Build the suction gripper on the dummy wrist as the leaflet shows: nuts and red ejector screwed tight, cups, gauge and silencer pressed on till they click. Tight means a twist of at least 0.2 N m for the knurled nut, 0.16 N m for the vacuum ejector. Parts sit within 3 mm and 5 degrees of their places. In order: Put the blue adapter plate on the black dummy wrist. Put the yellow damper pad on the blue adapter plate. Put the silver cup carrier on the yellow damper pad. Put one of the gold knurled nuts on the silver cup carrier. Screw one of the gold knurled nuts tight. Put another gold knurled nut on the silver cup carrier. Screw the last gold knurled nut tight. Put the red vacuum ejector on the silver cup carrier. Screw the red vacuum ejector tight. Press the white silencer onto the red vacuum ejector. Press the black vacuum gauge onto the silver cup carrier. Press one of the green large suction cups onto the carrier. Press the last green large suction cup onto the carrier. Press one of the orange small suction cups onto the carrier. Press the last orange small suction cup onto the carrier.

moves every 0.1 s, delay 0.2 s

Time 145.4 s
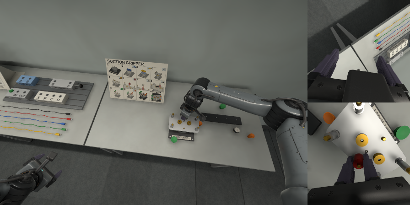C561 R547687326500600500421500438025e604592289 L383654259468588535437453562094e359571180

R499500501500556500500
R500500501500552500510
R500500501500532500508
hold
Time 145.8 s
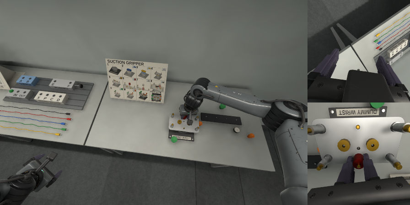C561 R547687326500600500401500516025e604595287 L383655259468588535437453562094e359571181

R500500501500502500500
hold
hold
R500500499
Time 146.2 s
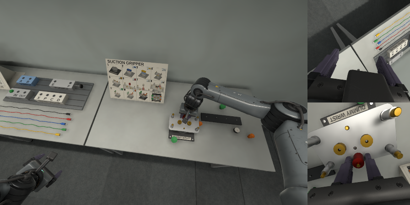C561 R547687327500600500404500526033e604595287 L383655259468588535437453562094e359571180

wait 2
R500500500500475500500e500492503
R500500500500451500500
R500499501500443500500
R500500500500443500500
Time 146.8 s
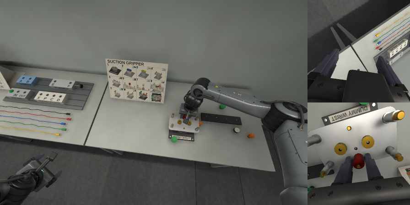C561 R547687326500600500400500501033e604593288 L383654259468588535437453562094e359571180

R499500500500443500500
R500500500500443500500e498490504
R500500500500442500500
R500500500500443500500
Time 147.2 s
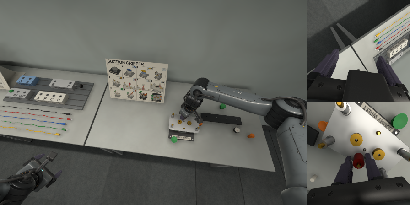C561 R547687326500600500427500432033e604591289 L383654259468588535437453562094e359571180

R500500500500443500500
R499500500500443500500e497489504
R500500500500442500500
R500499500500442500500
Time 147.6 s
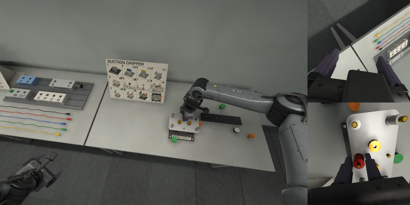C561 R547687326500600500516500401033e602585291 L383654259468588535437453562094e359571180

R500500500500443500500
R500500500500443500500e496489504
R500500500500443500500
R500499501500443500500
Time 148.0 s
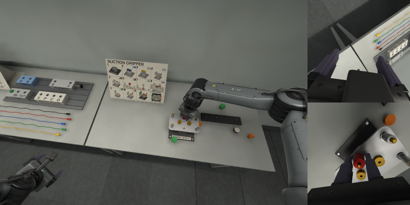C561 R547687327500600500580500440033e601583292 L383655259468588535437453562094e359571180

R500500500500443500500e495488504
R500500500500446500467
R500500500500467500500
R500500499500489500500
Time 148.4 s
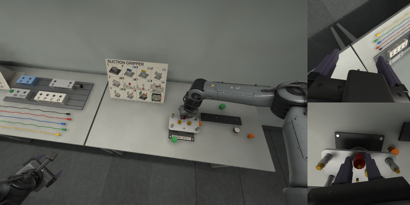C561 R547687326500600500595500532033e599576294 L383654259468588535437453562094e359571180

hold
hold
hold
hold
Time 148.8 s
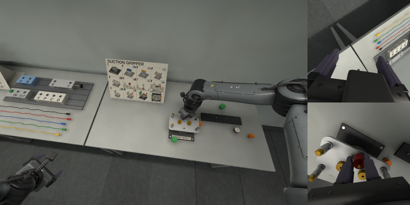C561 R547687326501600500587499550025e599576294 L383654259468588535437453562094e359571180

hold
R499500500500523501500
R499500500500547501500
R499500500500555500500
R499500500500555500500e502508498
